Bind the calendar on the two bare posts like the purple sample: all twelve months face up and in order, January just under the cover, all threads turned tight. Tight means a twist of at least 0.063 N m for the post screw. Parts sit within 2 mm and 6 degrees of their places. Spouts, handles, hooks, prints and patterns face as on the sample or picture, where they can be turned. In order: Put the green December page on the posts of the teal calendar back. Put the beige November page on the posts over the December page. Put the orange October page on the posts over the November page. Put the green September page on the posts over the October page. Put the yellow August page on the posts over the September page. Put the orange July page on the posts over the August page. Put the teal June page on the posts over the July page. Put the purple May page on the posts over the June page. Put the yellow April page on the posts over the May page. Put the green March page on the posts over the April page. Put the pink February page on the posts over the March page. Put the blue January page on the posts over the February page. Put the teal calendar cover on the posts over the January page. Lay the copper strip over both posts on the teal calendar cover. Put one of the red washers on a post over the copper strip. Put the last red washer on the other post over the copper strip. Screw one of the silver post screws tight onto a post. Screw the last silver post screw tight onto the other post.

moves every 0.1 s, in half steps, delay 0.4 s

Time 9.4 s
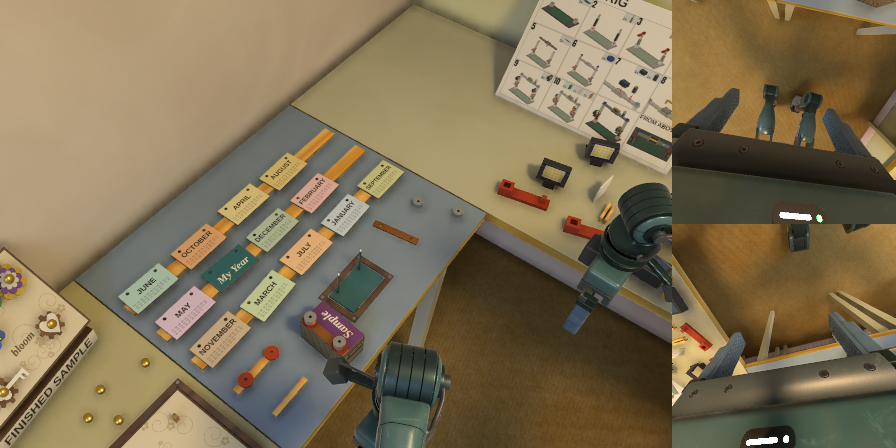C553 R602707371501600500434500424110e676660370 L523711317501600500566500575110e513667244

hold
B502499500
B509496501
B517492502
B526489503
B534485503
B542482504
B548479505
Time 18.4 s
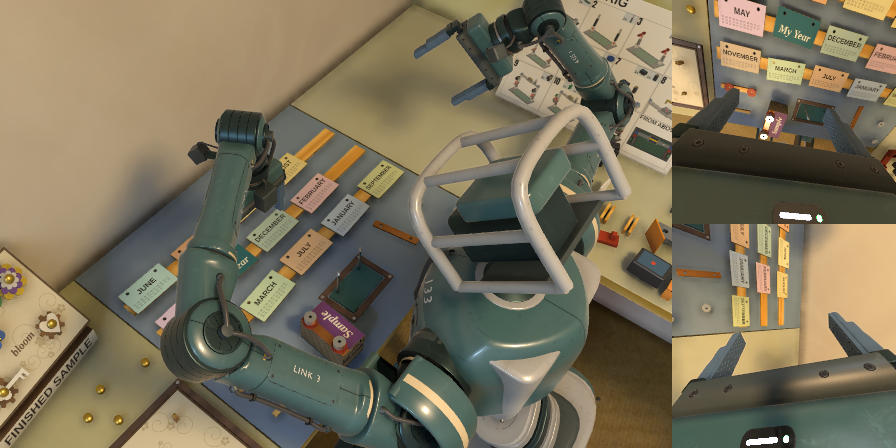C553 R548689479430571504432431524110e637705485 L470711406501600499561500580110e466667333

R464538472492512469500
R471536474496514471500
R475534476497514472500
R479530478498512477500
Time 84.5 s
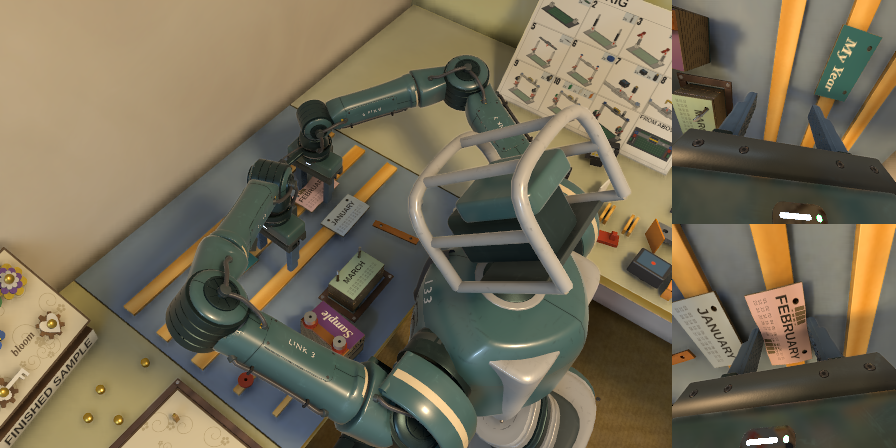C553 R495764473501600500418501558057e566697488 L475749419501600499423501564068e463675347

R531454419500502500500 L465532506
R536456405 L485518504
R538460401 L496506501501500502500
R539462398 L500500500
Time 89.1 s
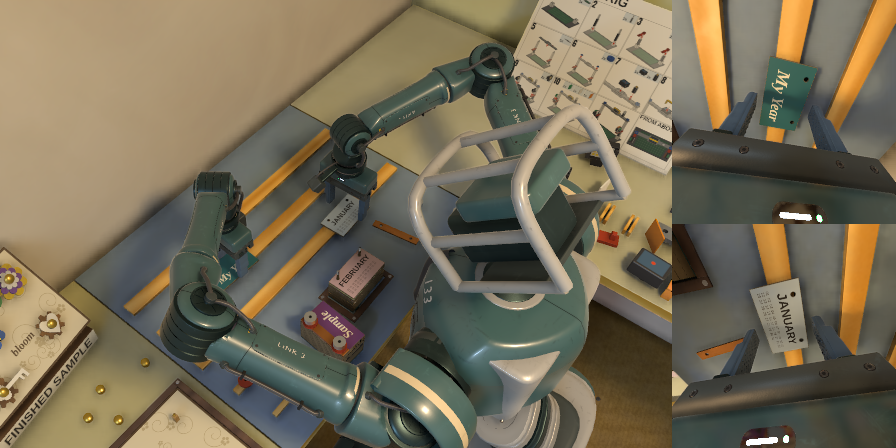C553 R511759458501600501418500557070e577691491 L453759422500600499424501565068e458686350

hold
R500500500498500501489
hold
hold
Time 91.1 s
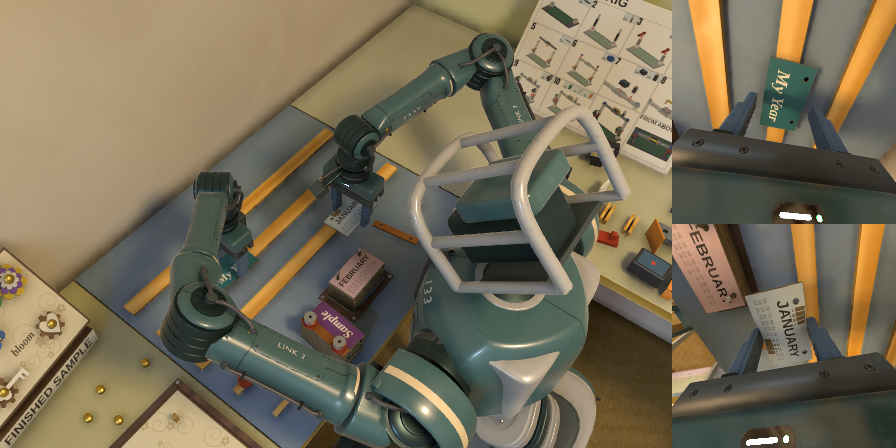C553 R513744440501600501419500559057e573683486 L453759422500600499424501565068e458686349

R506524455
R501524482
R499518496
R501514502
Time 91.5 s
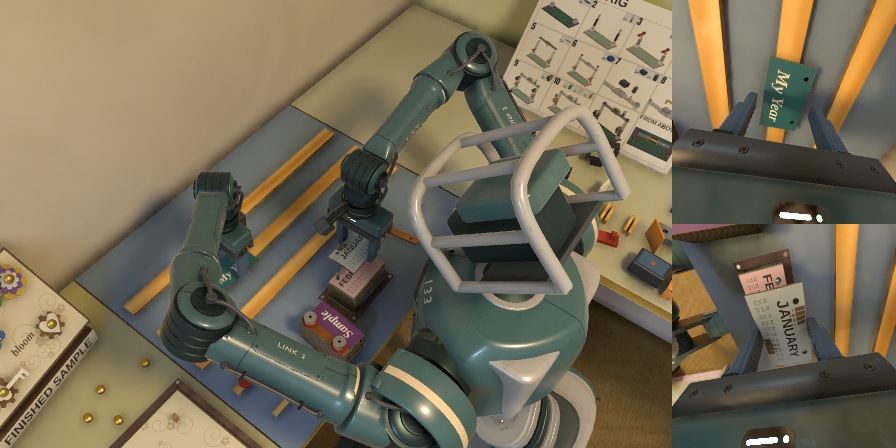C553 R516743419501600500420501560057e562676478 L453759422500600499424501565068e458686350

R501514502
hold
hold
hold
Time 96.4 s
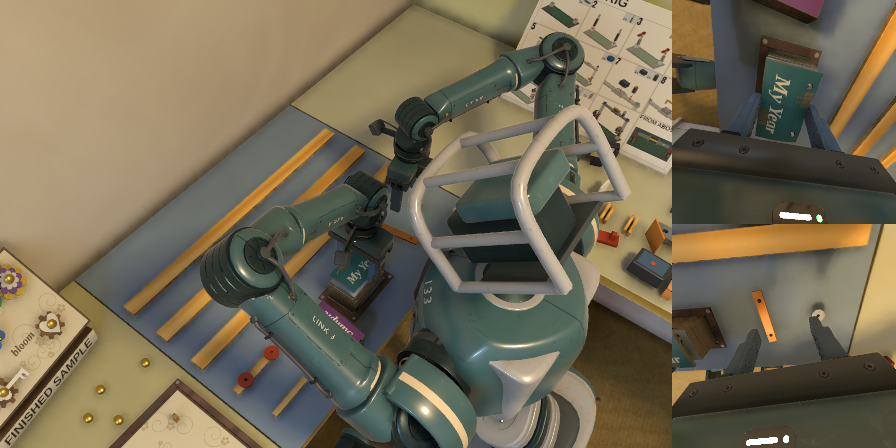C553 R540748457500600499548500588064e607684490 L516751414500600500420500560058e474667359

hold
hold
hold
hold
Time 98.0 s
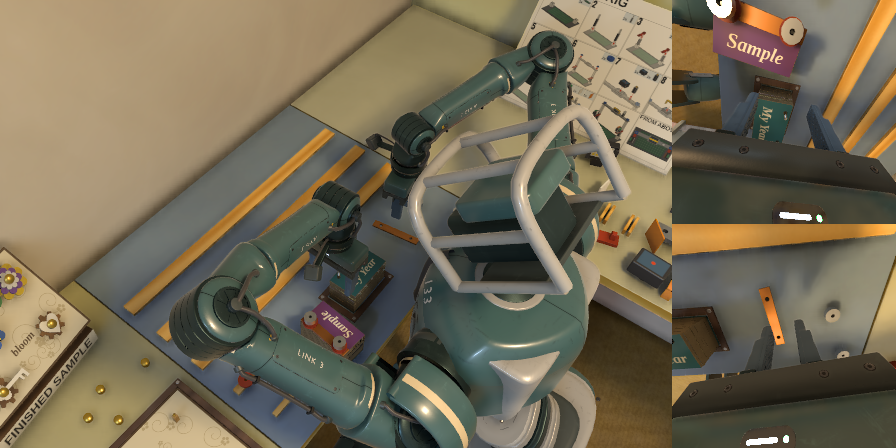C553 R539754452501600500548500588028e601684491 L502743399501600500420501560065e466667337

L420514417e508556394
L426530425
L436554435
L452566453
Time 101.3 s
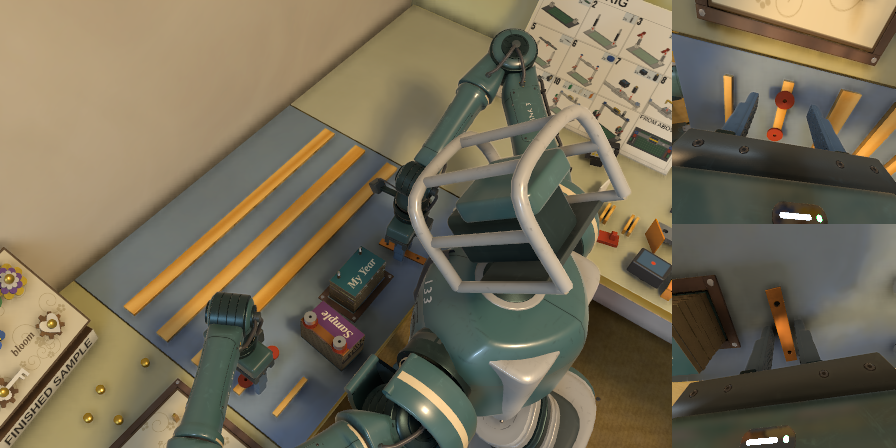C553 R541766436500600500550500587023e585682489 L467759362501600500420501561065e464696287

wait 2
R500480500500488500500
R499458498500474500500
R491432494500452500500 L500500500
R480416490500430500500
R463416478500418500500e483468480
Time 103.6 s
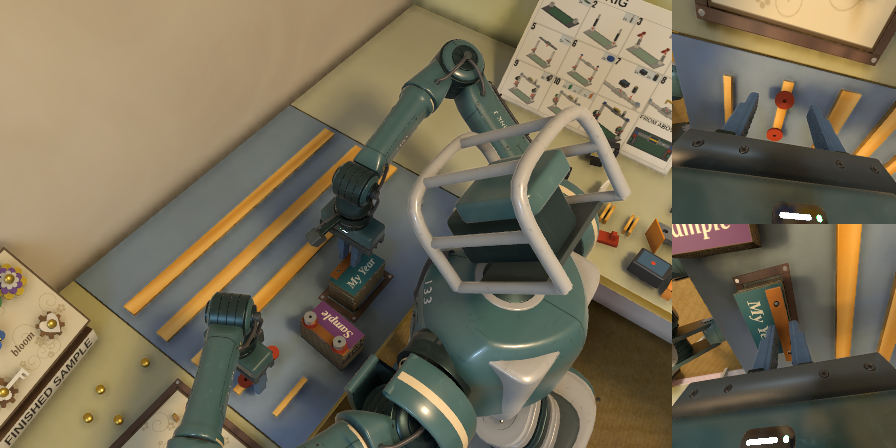C553 R512747418501600500420501560016e557679476 L466759362501600500420501561065e464697287

R499516498 L501524504
R502512499 L500528503
L498518501
hold
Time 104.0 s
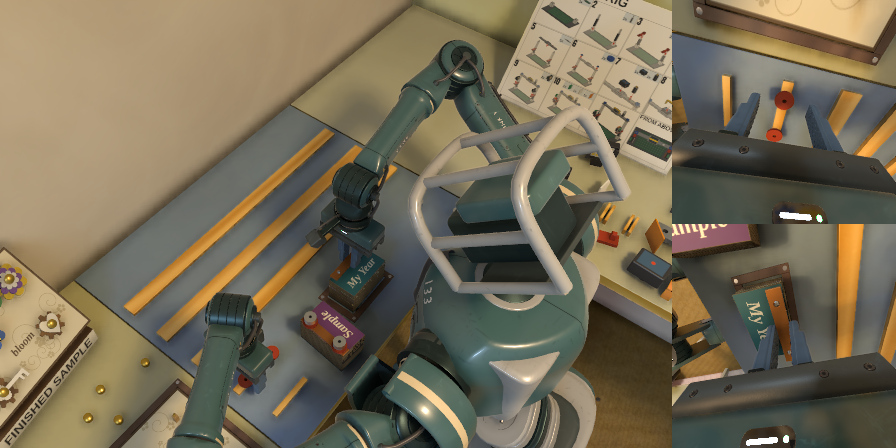C553 R512749418501600500420501560016e557680476 L466760362501600500420501561057e464697288

hold
R502504499 L500500500
R502498499
R500500500
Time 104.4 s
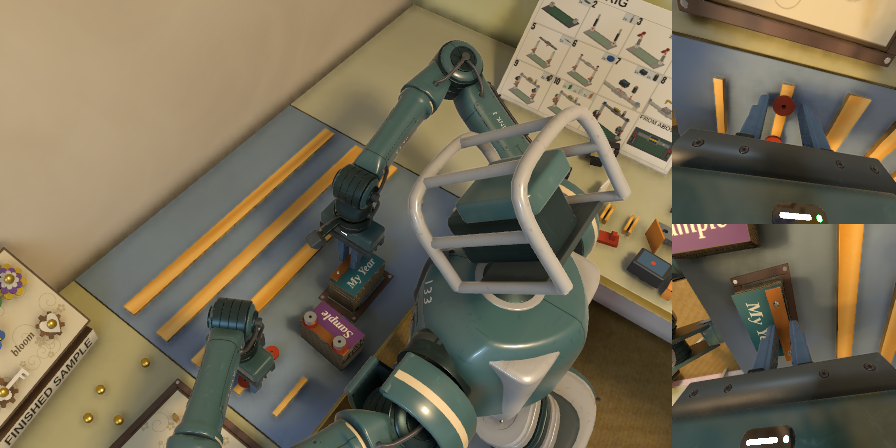C553 R512749418500600500420500560016e556680476 L467765363501600500420501560040e463698289

R500504500
R500508500
R500512500
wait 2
R500512500500500500510 L500500500500500500485
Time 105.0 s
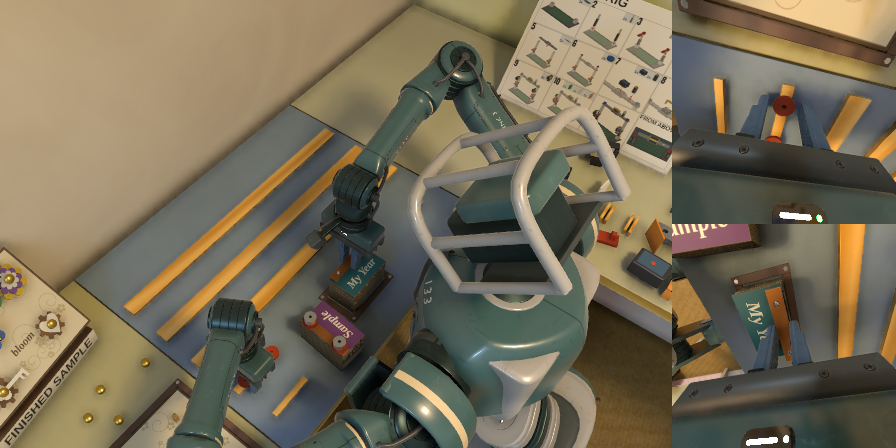C553 R512749418501600500420500560016e556680476 L467764363501600500420501561040e463698289

R500512500500500500506
hold
L498500501
hold
L498500501500500500496
L500500500
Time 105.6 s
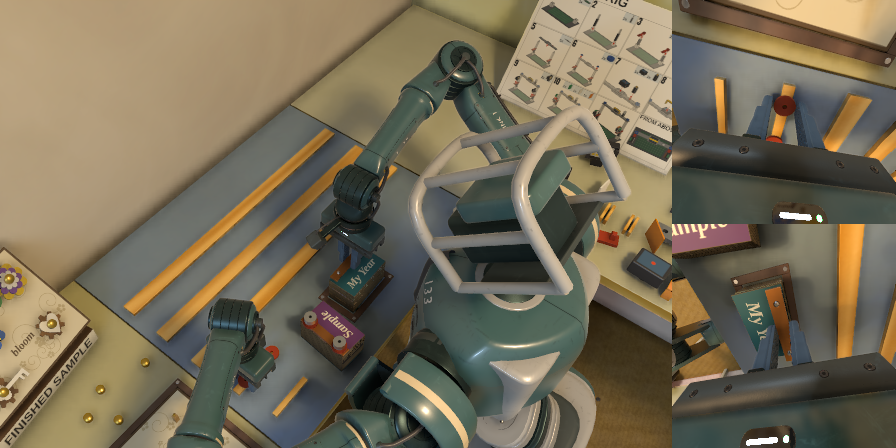C553 R512749418500600501420500560016e556680476 L467764363501600500420501560028e463698289

hold
hold
R500500500
hold
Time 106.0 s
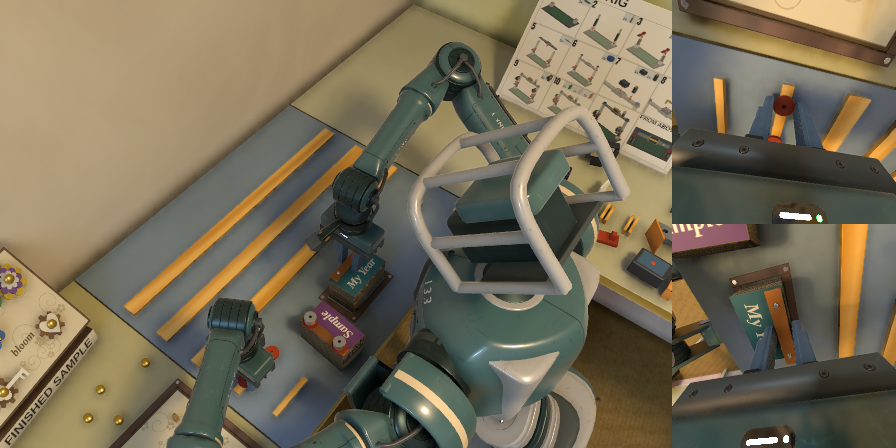C553 R512750418501600500420500560022e556681476 L467764363501600500420501560027e463698289

hold
R502496499500502500500
R503494498
R503496498500502500500
R502502499
R502504499
R502506499
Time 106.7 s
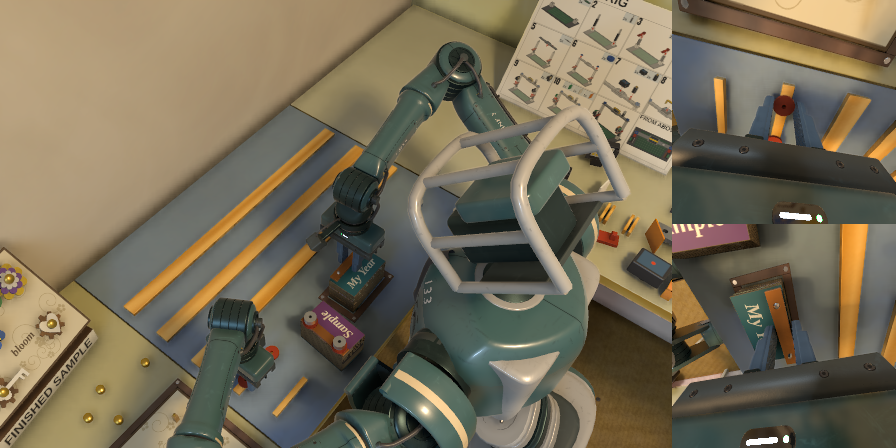C553 R513750418501600500421500561022e556681476 L467764363501600500420501560027e463698289

hold
hold
hold
R498498501
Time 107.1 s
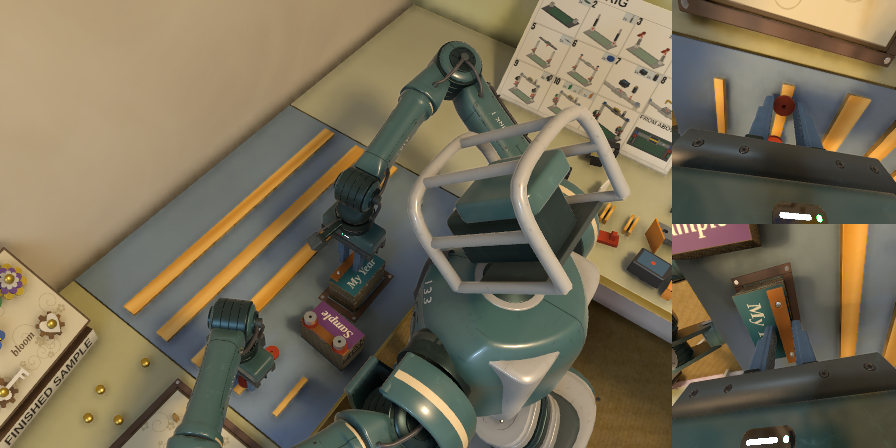C553 R513750417501600500421500562022e556680476 L467764363501600500420501560027e463698289

R497496502500498500500
R497492502
R497492502
R498494501
hold
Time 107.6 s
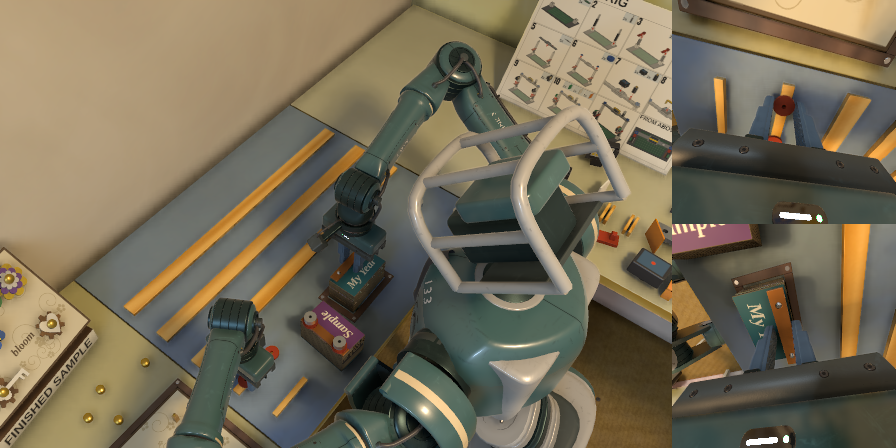C553 R513750417501600500421500561022e556681476 L467764363501600500420501560027e463698289

hold
hold
R500500500500500500491
hold
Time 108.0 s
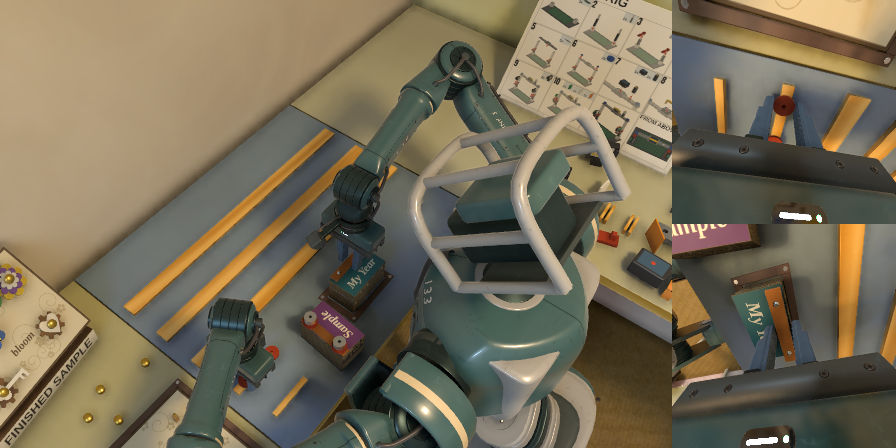C553 R513749418501600500421500561022e556680476 L467764363501600500420501560027e463698289

hold
hold
hold
R500500500500500500496
hold
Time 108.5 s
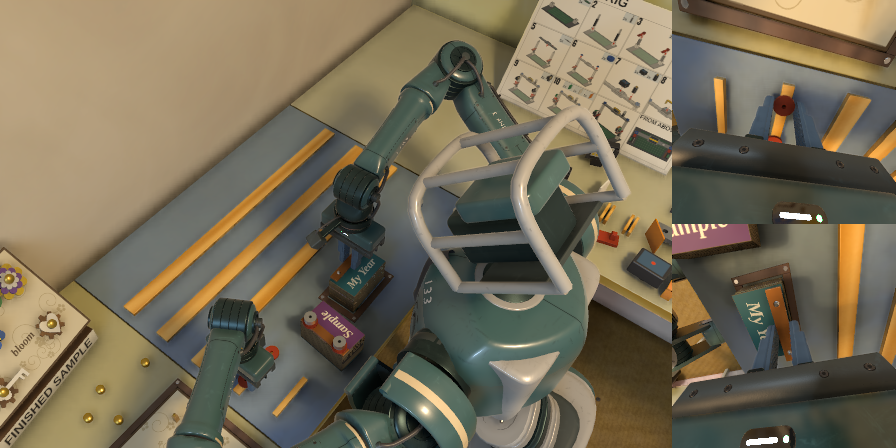C553 R513749418501600500421500561016e556680476 L467764363501600500420501560027e463698289

hold
R499498498
R499496498
R499500498
R500506500
R501510502
R501512502
hold
R500512500499500498500
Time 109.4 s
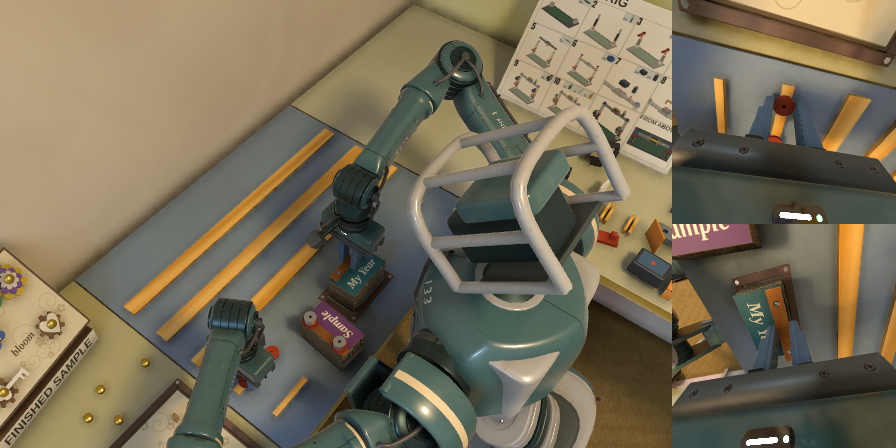C553 R512748417500600500421500561016e556680476 L467764363501600500420501560027e463698289

hold
hold
R501508502
R501504502
hold
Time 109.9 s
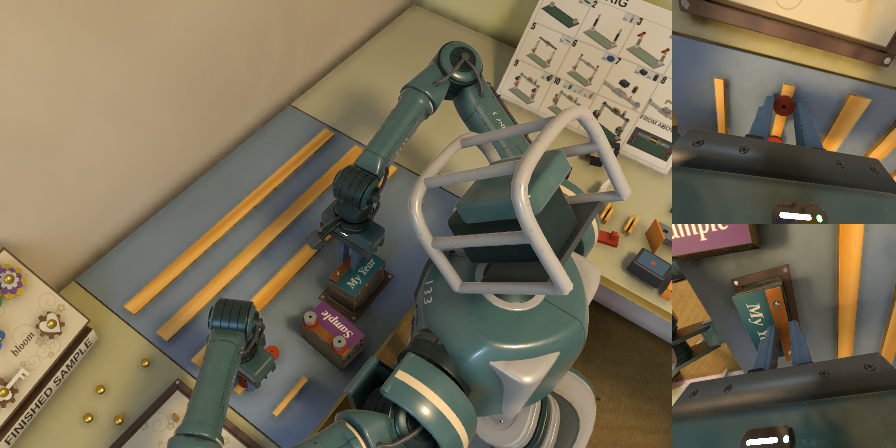C553 R512749417500600500421500561016e556680476 L467764363501600500420500560027e463698289

R501506502
R501508502
hold
R501510502
R501512502
hold
hold
R501508502
R501502502
R502502503
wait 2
R501504502
hold
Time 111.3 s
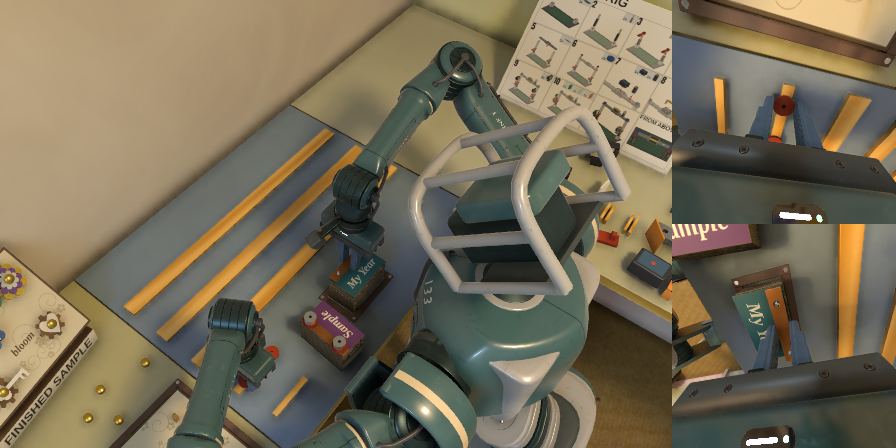C553 R512749418501600500421501561016e556681476 L467764363501600500420501560027e463698289

hold
R501500502
R501498502
R500498500
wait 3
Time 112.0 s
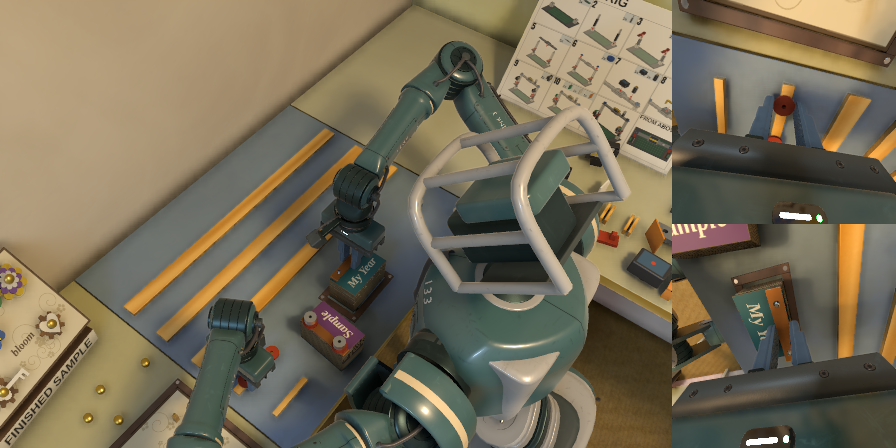C553 R513749418501600500421501561016e557681477 L467764363501600500420501560027e463698289

hold
hold
hold
R501498502
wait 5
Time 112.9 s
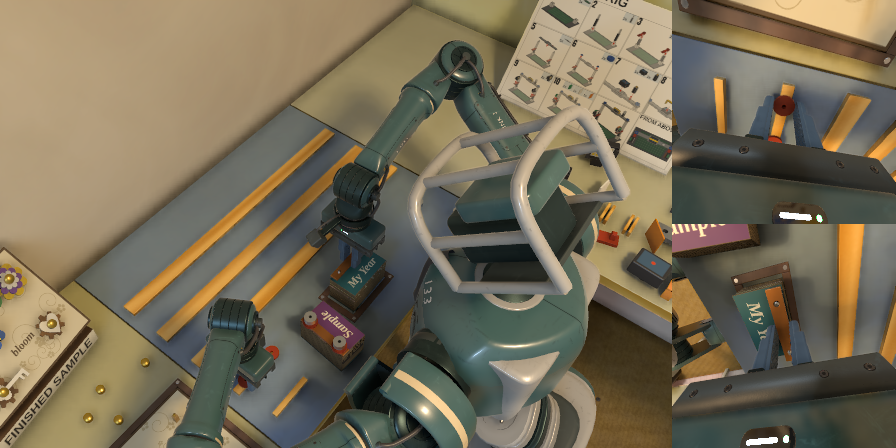C553 R513748418501600500421501561016e557681477 L467764363501600500420501560027e463698289

hold
R500502500
R500504500
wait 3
R500498500
hold
R499498498
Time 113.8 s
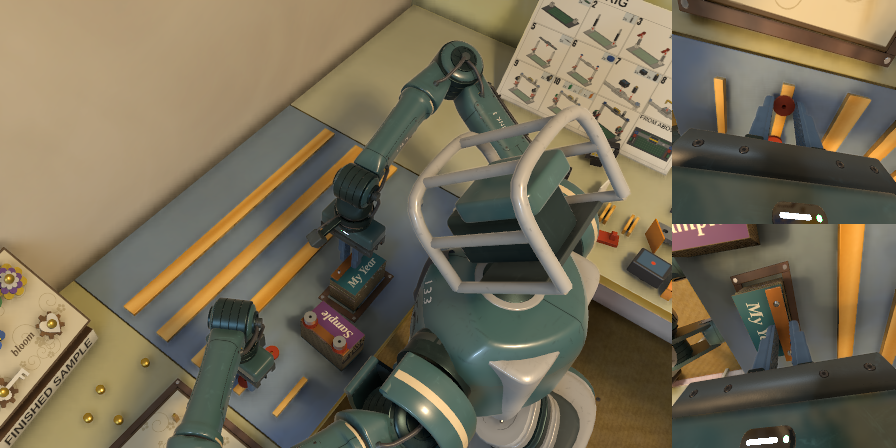C553 R513749418501600500421501561016e557681477 L467764363501600500420501560027e463698289

Re500492497
hold
hold
R500498500
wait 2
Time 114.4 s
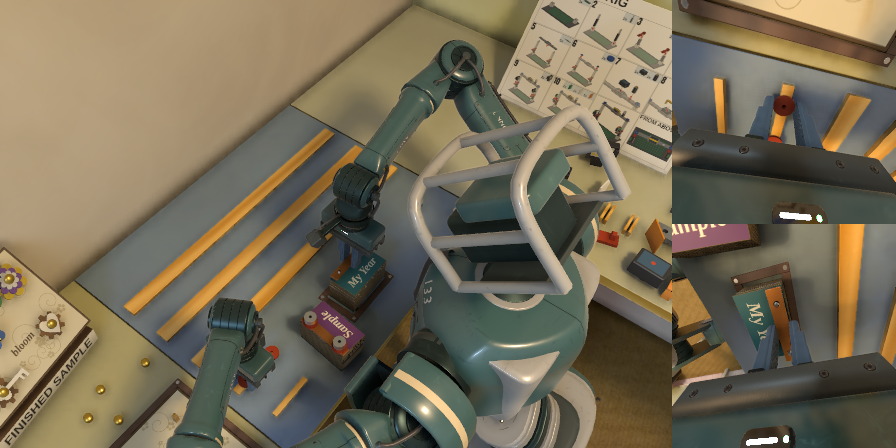C553 R513748418501600500421501561016e557680476 L467764363501600500420501560027e463698289

hold
hold
R500502500
hold
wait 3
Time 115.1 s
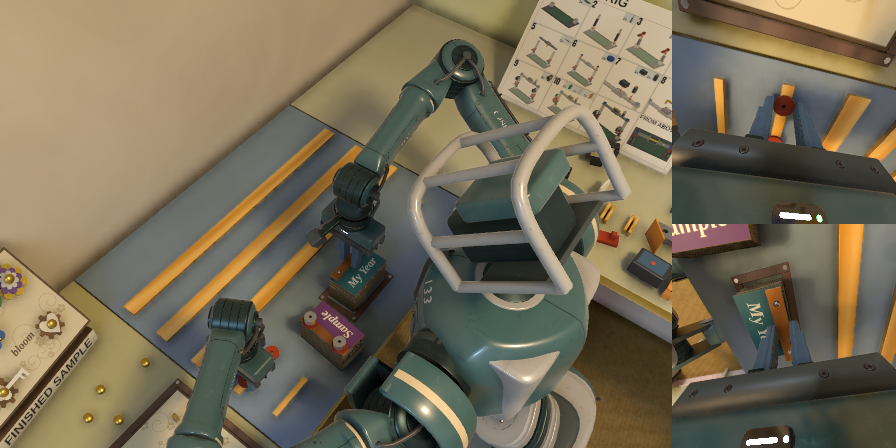C553 R513748418501600500421501561016e557680476 L467764363501600500420501560027e463698289

R500498500
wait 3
R500504500
R501508502
hold
R500502500
hold
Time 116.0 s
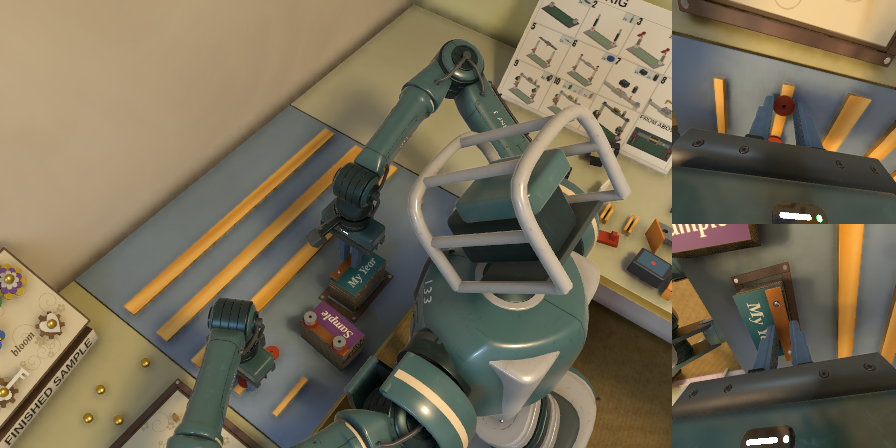C553 R513748418501600500421501561016e557680476 L467764363501600500420501560027e463698289

hold
R500504500
R500508500
hold
hold
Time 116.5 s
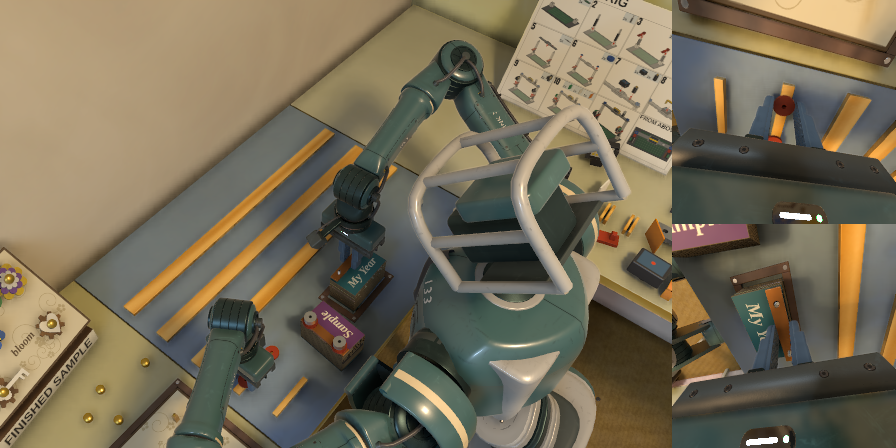C553 R513749418501600500421501561016e557680476 L467764363501600500420501560027e463698289

hold
R500500500500500500519
hold
hold
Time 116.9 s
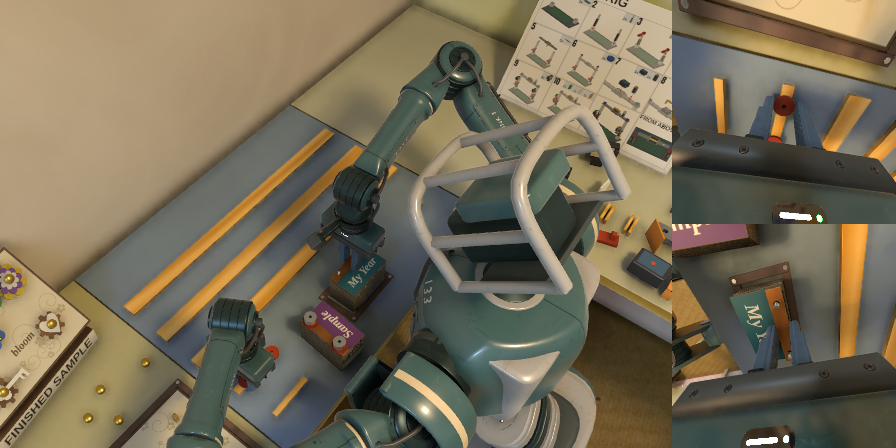C553 R513750418501600500421501561016e556681476 L467764363501600500420501560027e463698289

hold
hold
hold
R504478505500486500500 L501478502
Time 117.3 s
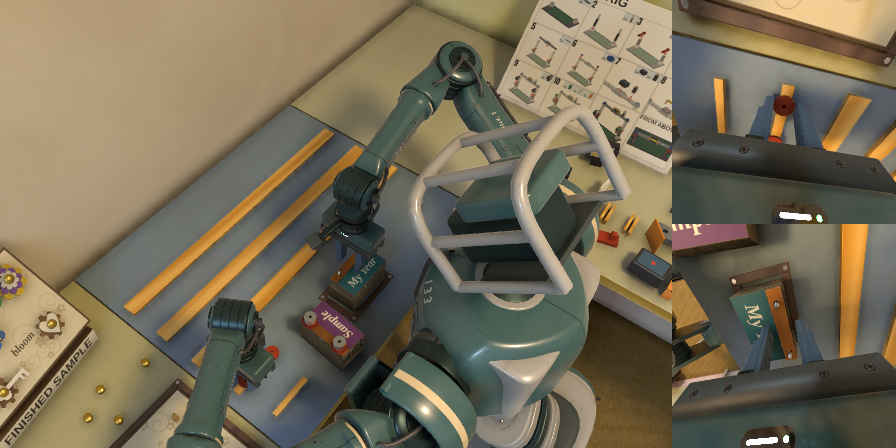C553 R513750418501600500421501561035e556681476 L467764363501600500420501560027e463698289

R512458516500468500500 L504454505
R532460543500442500500 L516434518
R553478570500418500500 L528424534e496448535
R564500585502406499500 L544432552
R567512589502402499500 L558446567
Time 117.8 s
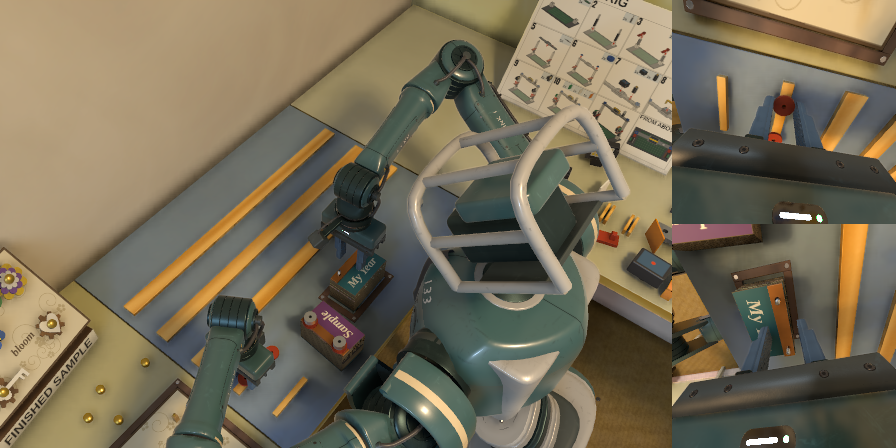C553 R513747419501600500416501555035e557680477 L467761363501600500420500560027e463697289

R567520589502402499500e609552545 L564466575
R566522588502404499500e615548533 L566478578
R567522585502404499500e616550521 L567484579
R567524585502404499500e616550508 L567486579
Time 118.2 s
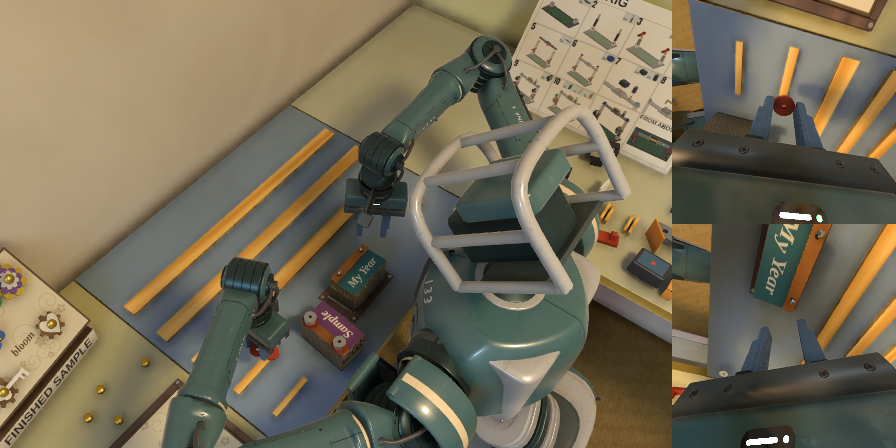C553 R525744434500600501400500497035e572685487 L474747371500600500420500560027e462688296

R564528585502404499500e616548498 L567488579
R561534577502406499500e606544488 L567490579
R543538558502424499500 L566498578
R526536535502446499500 L561508571e530484593
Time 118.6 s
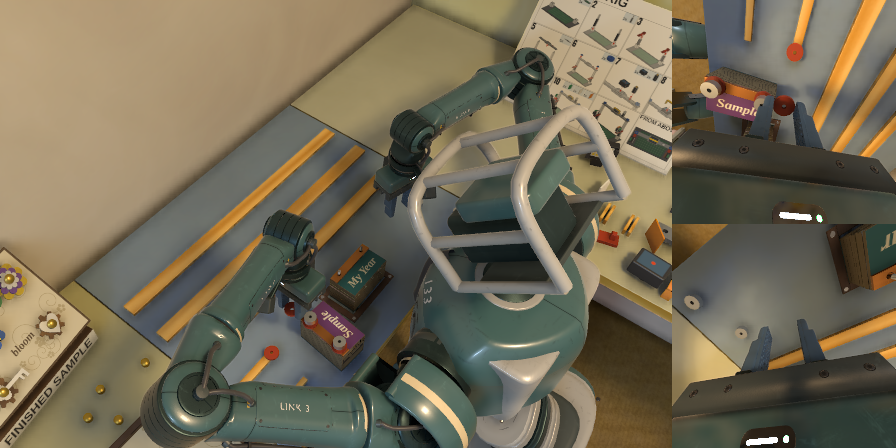C553 R539749452499600500426500433035e597697495 L488742388500600499420501560027e461676317

R512522516502470499500 L541522552
R504506505 L519530526
L506528508
L501520502
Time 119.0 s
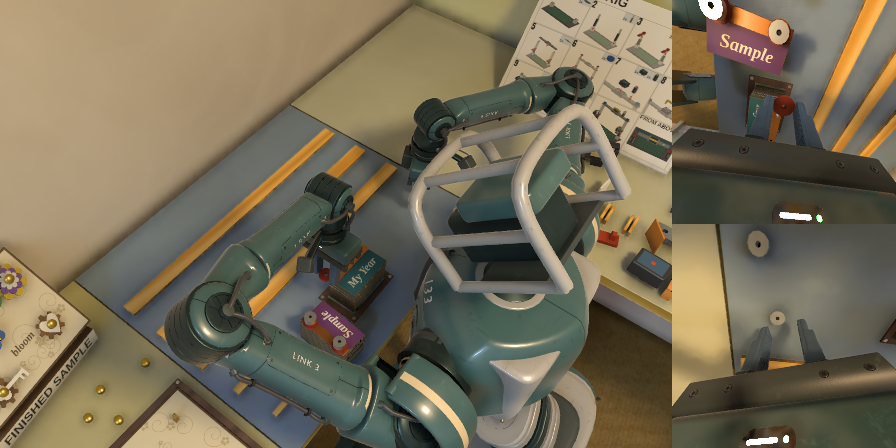C553 R550756467499600500478500402035e619706493 L503740405500600499420501560027e465669339

L499516498
L499514498
hold
L500502500
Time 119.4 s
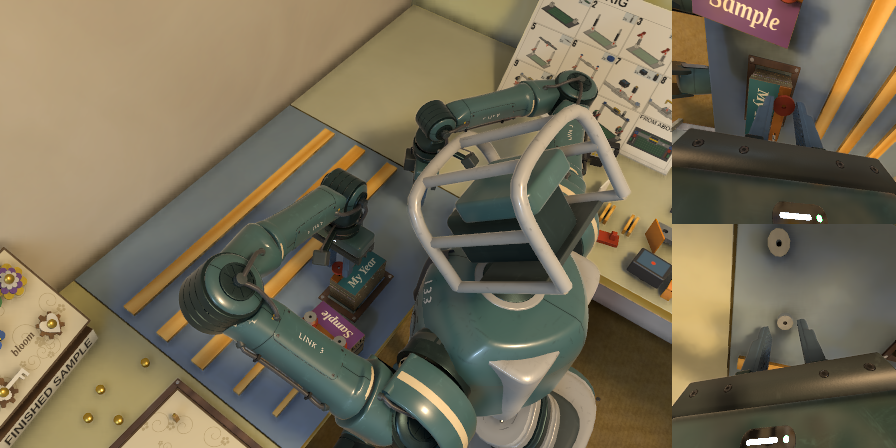C553 R551758468499600500486500401035e622707492 L507746410500600500420501560027e468669350

hold
hold
L500510500
L502516499
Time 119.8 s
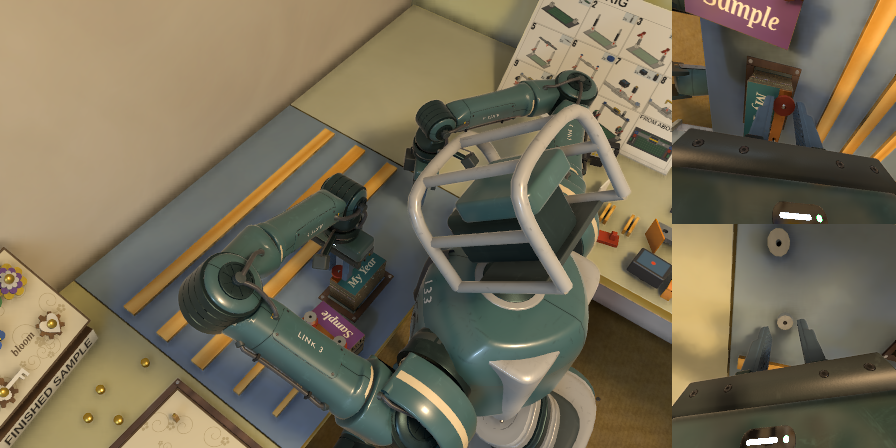C553 R551758468499600500486500401035e622707492 L507748410500600500420500560027e468670351

L502512499
L500504500
L500502500
hold
L500502500500500500513
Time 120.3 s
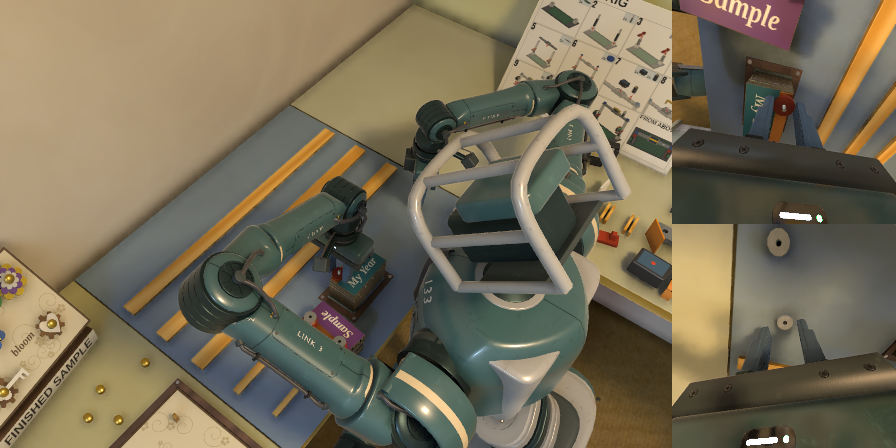C553 R551758468499600500486500401035e622707492 L507750410500600499420501560027e467671351

hold
hold
hold
L499496498
L494480492
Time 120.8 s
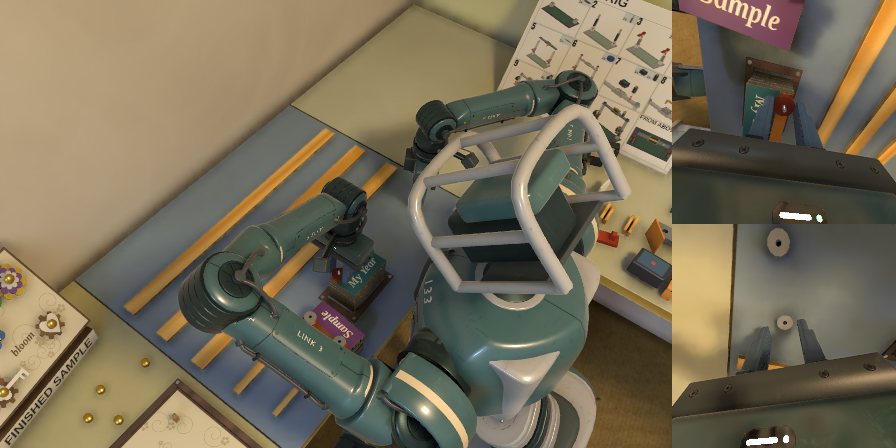C553 R551758468499600500486500401035e622707492 L507750410500600499420501560031e467671352

L484462482
L462460456
L441470432e478500401
L429482419e477512387
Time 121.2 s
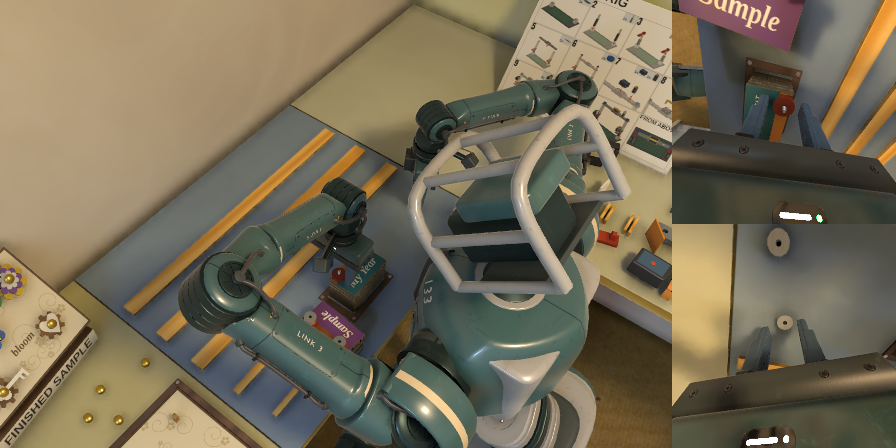C553 R551758468499600500486500401035e622707492 L507750410500600499420501560040e467671351

L426492415e481526384
L426506415e485536386
L429524419e489546396
L440550430e492552416
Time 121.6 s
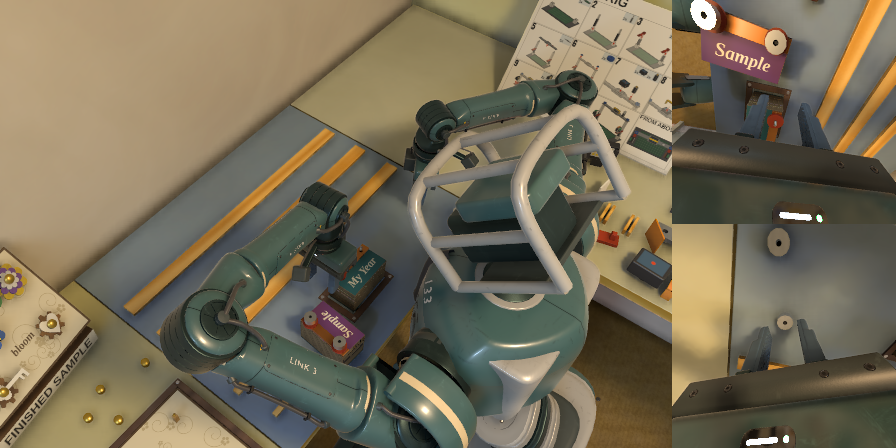C553 R551758468499600500486500401035e622707492 L497743399500600500420500560040e464670337

L452570446e493552440
L472568469
L488556487
L496532495
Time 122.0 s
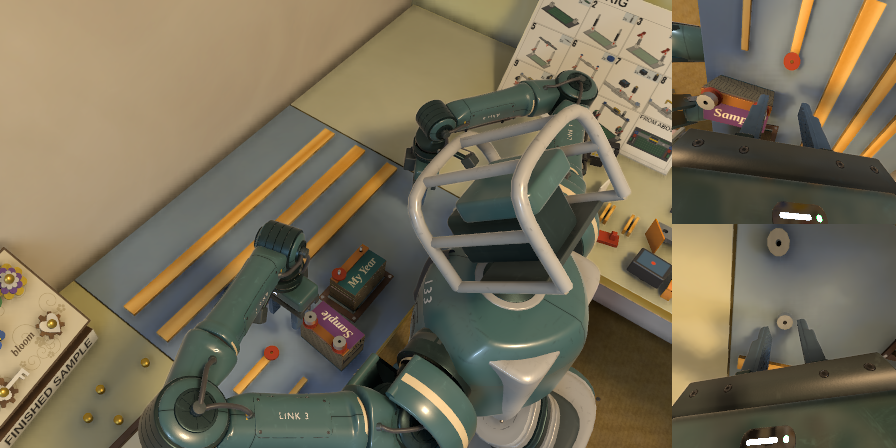C553 R551758468499600500486500401035e622707492 L482746381501600500420500560040e461678313

L499510498
hold
hold
L501520504
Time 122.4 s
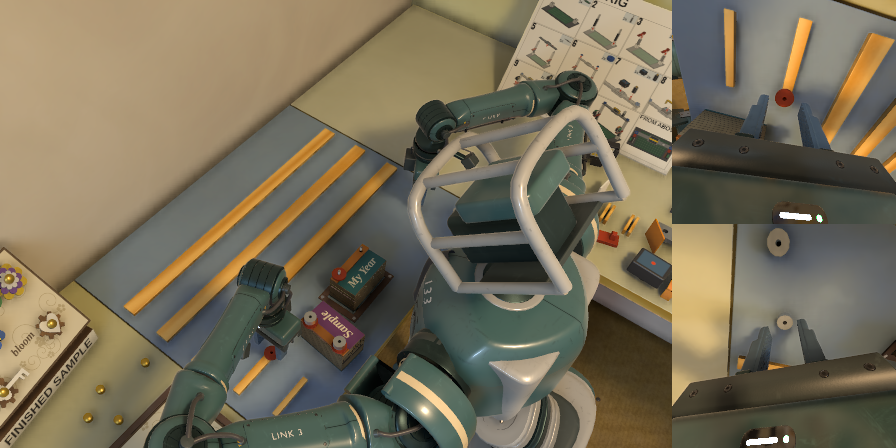C553 R551758468499600500486500401035e622708492 L477759375501600500420501560040e459687304

L501538504
L500530503
hold
hold
hold
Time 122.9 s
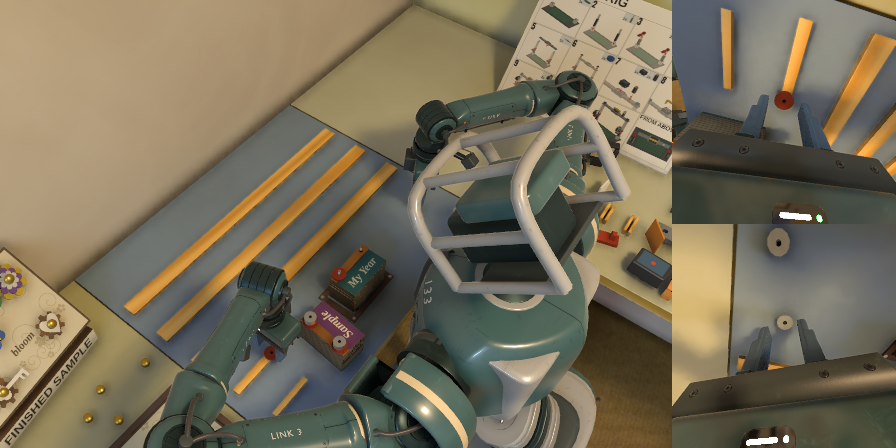C553 R551758468499600500486500401035e622708492 L477761376501600500420501560040e458688305

L500500500500500500485
hold
hold
hold
